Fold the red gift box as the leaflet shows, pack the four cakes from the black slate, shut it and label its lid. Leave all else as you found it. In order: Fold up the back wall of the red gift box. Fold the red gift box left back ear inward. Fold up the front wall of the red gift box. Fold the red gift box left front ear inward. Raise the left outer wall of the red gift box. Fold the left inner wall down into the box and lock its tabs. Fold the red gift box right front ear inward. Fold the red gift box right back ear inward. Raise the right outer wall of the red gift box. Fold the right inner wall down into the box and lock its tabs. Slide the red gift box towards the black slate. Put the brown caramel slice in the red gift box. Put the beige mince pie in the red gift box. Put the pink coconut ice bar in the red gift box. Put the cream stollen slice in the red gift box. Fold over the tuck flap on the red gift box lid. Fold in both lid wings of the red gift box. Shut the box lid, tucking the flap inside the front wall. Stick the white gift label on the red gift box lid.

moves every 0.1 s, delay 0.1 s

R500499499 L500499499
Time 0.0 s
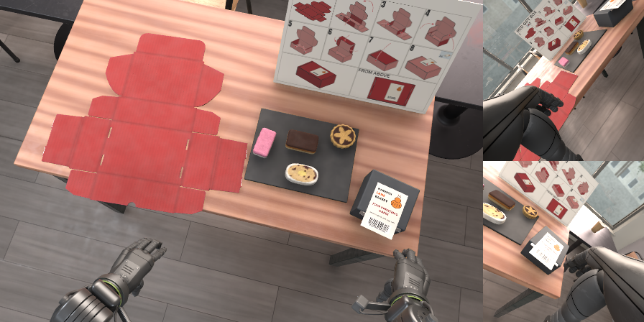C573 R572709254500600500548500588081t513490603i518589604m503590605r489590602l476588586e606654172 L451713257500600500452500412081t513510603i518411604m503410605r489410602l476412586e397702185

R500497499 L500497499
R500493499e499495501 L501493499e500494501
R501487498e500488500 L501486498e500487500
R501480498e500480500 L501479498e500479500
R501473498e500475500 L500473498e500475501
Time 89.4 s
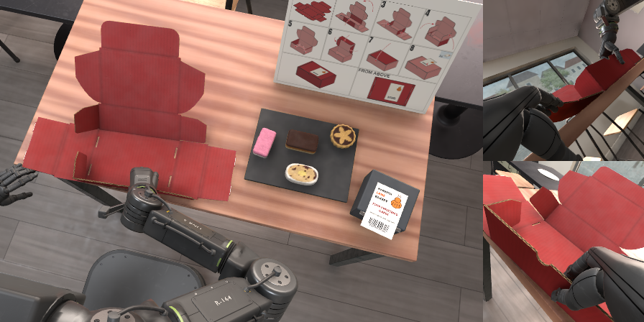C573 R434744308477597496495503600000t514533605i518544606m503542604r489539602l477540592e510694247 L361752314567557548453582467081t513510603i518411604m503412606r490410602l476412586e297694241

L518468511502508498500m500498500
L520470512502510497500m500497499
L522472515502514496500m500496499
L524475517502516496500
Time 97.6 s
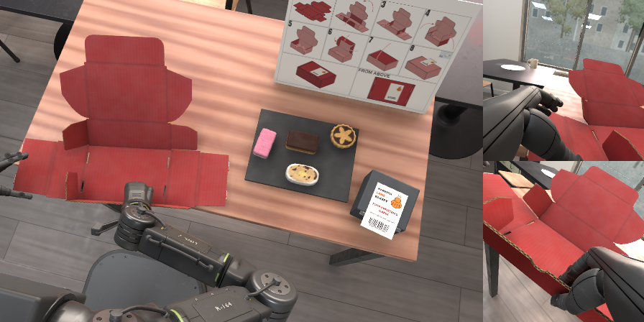C573 R431743299477597495495504600011t512526605i518550607m507548604r490545601l477547592e510696242 L372731314578560519507522403081t513511603i517411604m503410605r490410602l476412586e296688229

R499499490t501484500i500515499m499515501r500521501l499518501 L529497516511532521500
R499500489t500483500i500518499m498521500r500520500l499517500 L528497516512532521500
R499500488501500500500t500482500i500518499m498521500r500516501l500518497e502499496 L526497515512533521500
R498502491504497498500t500482499i500516500m498522500r500519500l500517495 L524498515512532522500e496468591
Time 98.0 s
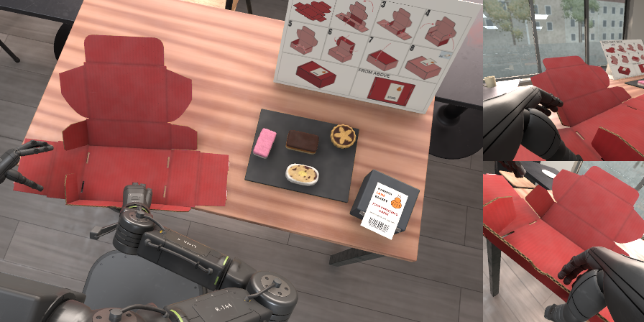C573 R431743296477597495495504600051t512507605i518570606m505570606r490570602l476570593e510696240 L383730318566575501466531411081t513511603i517411604m503410605r490410602l476412586e288682259

R498503494507493495500t500485498i500513499m499516500r500517500l501513495 L523499516511532522500e506474580
R497506498510490492500i500509499l500509496 L525499515511532522500
R496507500512487491500i500506498 L528499513511532522500
R495508502514486490500 L531499510512533522500
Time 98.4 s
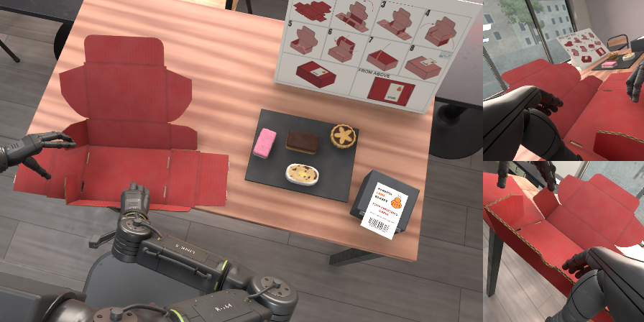C573 R430745295483599502488496599081t512490603i518587605m503589606r490589603l476586587e510697240 L390731323544590492430528434081t513511603i517411604m503410605r490410602l476412586e292676283

R495508502514486490500 L534500508512533522500
R496507501512489492500 L537502505511533521500
R497505501509492494500 L540503501511532520500
R498503500505495497500 L548507497510528518500
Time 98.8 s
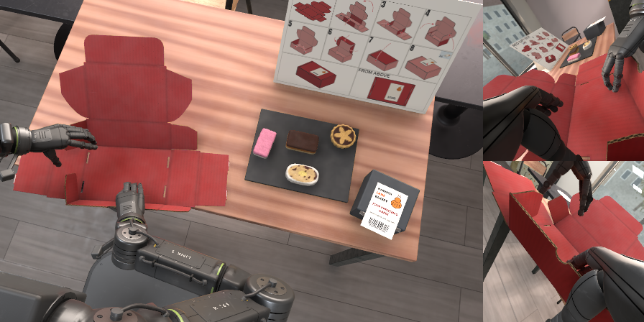C573 R429747296493599515472484595081t512490603i518586605m503590605r490590603l476587586e509698239 L401732326517598493406514468081t513511603i517411604m503410605r490410602l476412586e305679299

L554512493508523515500
L548522493505514510500
L535531494503507505500
L519535495
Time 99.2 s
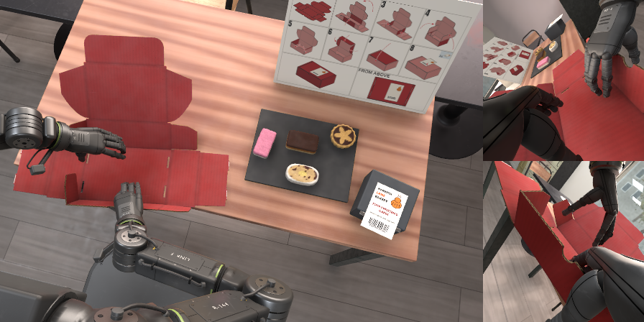C573 R429748296494598517469482593081t512489603i518586605m503590605r490590603l476587586e509698239 L416737325500600499400500493081t513511603i517411604m503410605r490410602l476412586e323686307

L508535496
L502530498
L500525499
L500517499
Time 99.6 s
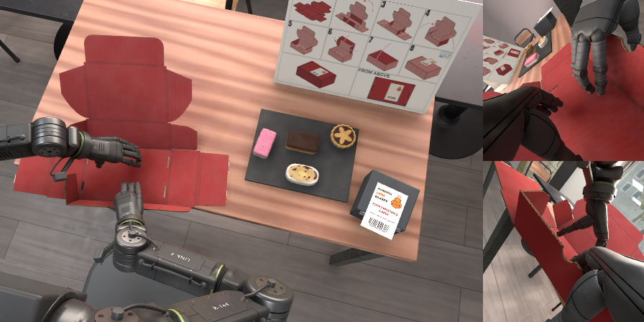C573 R429748296494598517469482593081t512489603i518586605m503590605r490590603l476587586e509698239 L419749324500600500400500494081t513511603i517411604m503410605r490410602l476412586e326691306

hold
L498508499
Lm501502502
hold
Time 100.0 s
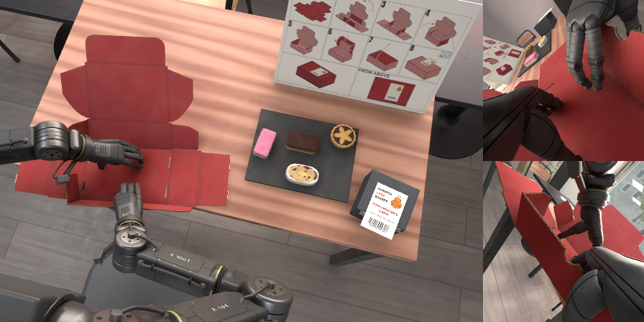C573 R429748296494598517469482593081t512489603i518586605m503590605r490590603l476587586e509698239 L420750324502600501400502494081t512511603i517411604m503409604r490410602l476412586e326691305

hold
hold
Lm500503503
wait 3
Lm501504502
hold
hold
Lt500499500m500504503
Lm500505503
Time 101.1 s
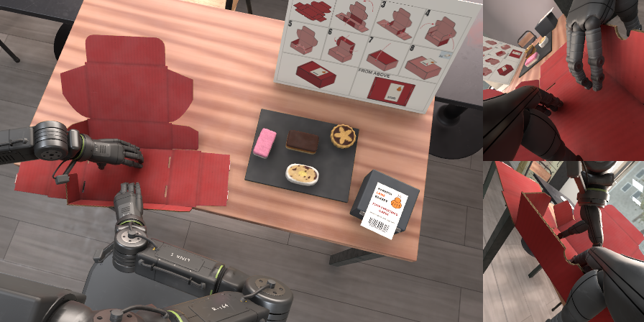C573 R429748296494598517469482593081t512489603i518587605m503590605r490590603l476587586e509698239 L420750324503600501400503494081t513511603i517411604m504409605r490410602l476412586e326691305

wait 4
Lm500506502
hold
Lt500498500
hold
Lt500497501
Lt501496501
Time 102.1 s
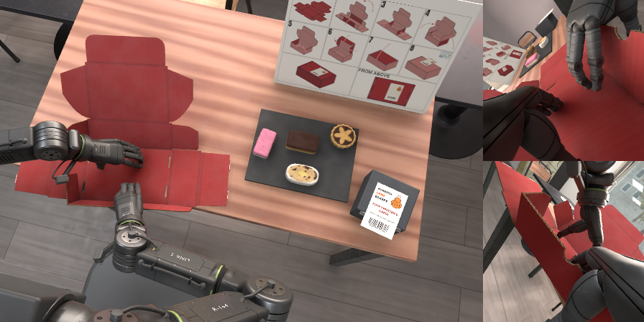C573 R429748296494598517469482593081t512489603i518587605m503590605r490590603l476587586e509698239 L420750324503600501400503494081t513511603i517411604m503409605r490410602l476412586e326691305

Lt501495502
Lm500507502
Lt501494501
Lt501494501
hold
Lt501496501
Lt500497500m501508502
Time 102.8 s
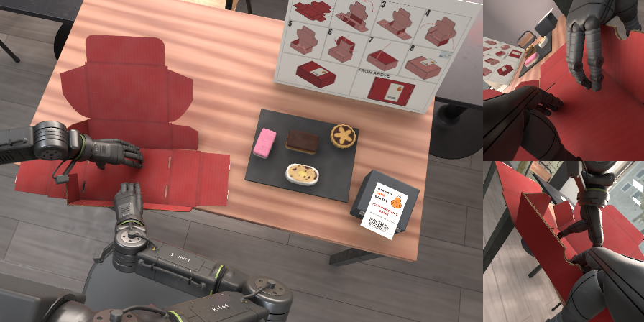C573 R429748296494598517469482593081t512489603i518588605m503590605r490590603l476587586e509698239 L420750324502600501400502494081t513509603i517411604m503409605r490410602l476412586e326691305

Lt500498500
hold
Lm500509502
hold
hold
hold
hold
Lm501509502
Lm501510502
hold
hold
Lm500510503
hold
hold
hold
Lm501511503
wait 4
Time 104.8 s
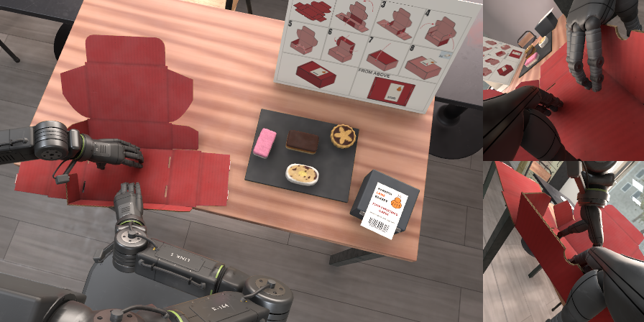C573 R429748296494598517469482593081t512489603i518588605m503590605r490590603l476587586e509698239 L420750324503600501400503494081t513509602i517411604m503410605r490410602l476412586e326691305

Lt499497500
hold
Lm500511502
hold
Lm500512502
Lt500498501
hold
hold
hold
R500500500
Lm501511503
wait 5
R503500506500497499500
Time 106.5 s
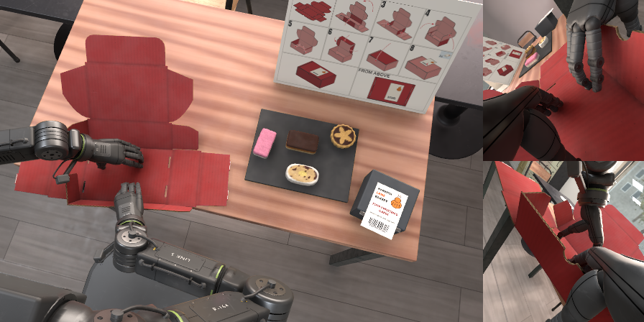C573 R429748296494598517469482593081t512489603i518588605m503590605r490590603l476587586e509698239 L420750324503600501400503494081t513508603i517411604m503410605r490410602l476412586e326691305

R507499513498494499500
R508500518491495497500
R506500518485497495500
R503499514482498496500 Lm500511502
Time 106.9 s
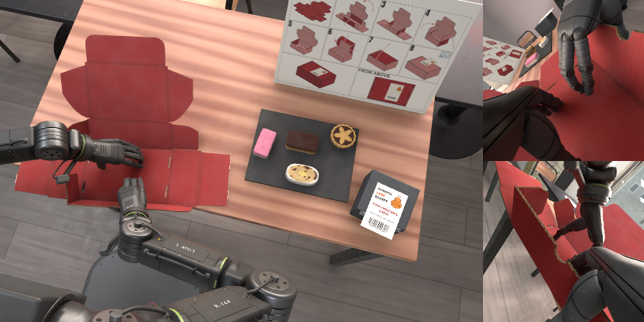C573 R431748300496599509464490593081t512489603i518588605m503590605r490590603l476587586e510695245 L420750324503600501400503494081t513508603i517411604m503410605r490410602l476412586e326691305

R502499510482499499500
R501499509485499502500e501488522
R501498509488499504500 Lt501498500
R500499506491499503500
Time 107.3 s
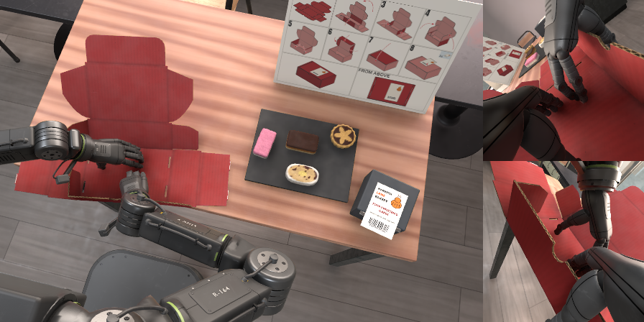C573 R432748303496600491462506592081t512489603i518588605m503590605r490590603l476587586e510692253 L420750324503600501400503494081t513508603i517411604m503410605r490410602l476412586e326691305

R501501502492500501500
R501503500492500499500t501500500
R501505499493499497500t501501500
R501505499494499497500 Lm501511502
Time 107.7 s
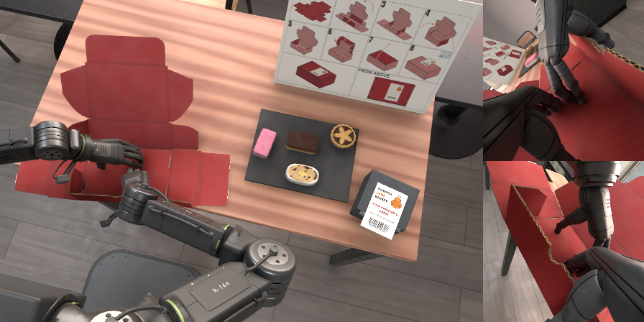C573 R432747304495599484462513592081t513490603i518588605m504591604r490590603l476587586e510690256 L420750324502600501400503494081t513508603i517411604m503410605r490410602l476412586e326691305

Rt500501500m499498501
Rt499502500
Rm499497502
Rt499503500m499496502
hold
Rt500502501
Rm499495503
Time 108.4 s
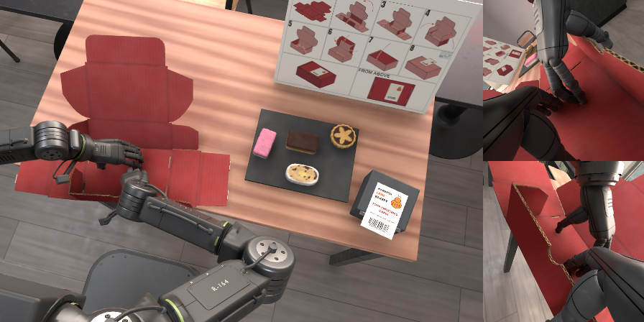C573 R432747304497598483462515591081t513493603i518588605m504592604r490590603l476587586e510690257 L420750324502600501400502494081t513508603i517411604m503410605r490410602l476412586e326691305

hold
hold
Rt500501500 Lt502498501
Rm499494502
hold
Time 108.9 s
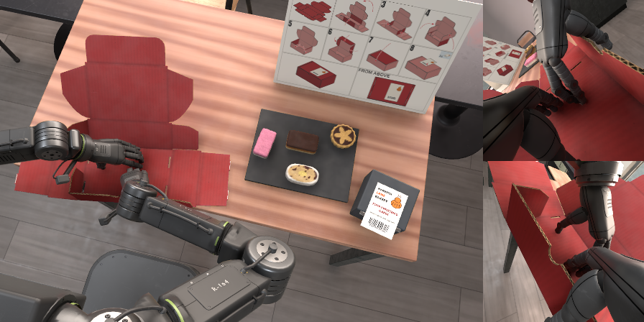C573 R432747304496598483461514591081t513494603i518588605m504591605r490590603l476587586e510690257 L420750324502600501400502494081t513508603i517411604m503410605r490410602l476412586e326691305

hold
hold
hold
Rm499494503
Rm499493502
R501507498
Rm499493502
hold
hold
Rm499493502
hold
Rm499492502
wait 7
Rm498491502
hold
hold
Rm499491503
hold
hold
hold
Lm501511503
hold
hold
Rm499490502
Lm501512502
hold
hold
hold
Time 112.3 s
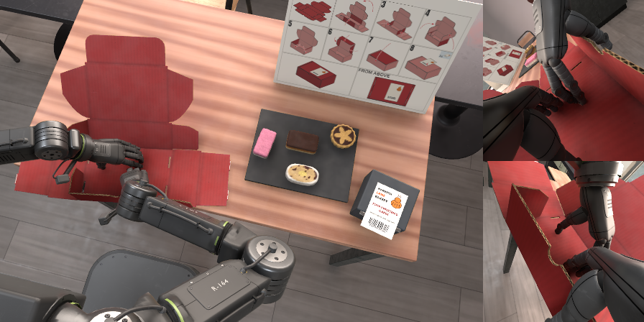C573 R432747304496598483461514591081t513493603i518588605m503590604r490590603l476587586e510690257 L420750324503600501400503494081t513508603i517411604m504410605r490410602l476412586e326691305

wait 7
Rm499490501
hold
hold
hold
hold
Rm499489503
Rt501500500
hold
hold
Rt500501500
Lm501512501
hold
Rm499489503
Rt499501501 Lt502498500
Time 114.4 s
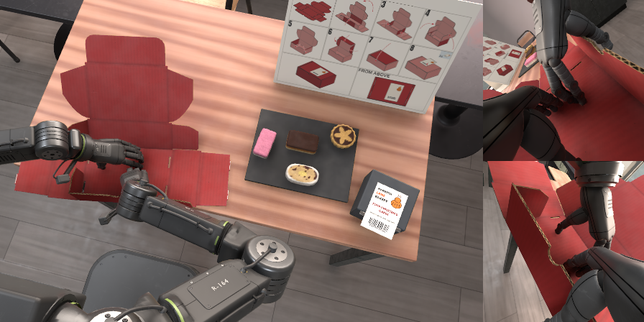C573 R432747304496598483461514591081t514494603i518588605m504590605r490590603l476587586e510690257 L420750324502600501400502494081t513509603i517411604m504410605r490410602l476412586e326691305

hold
hold
Rt499500500 Lm501512503
hold
hold
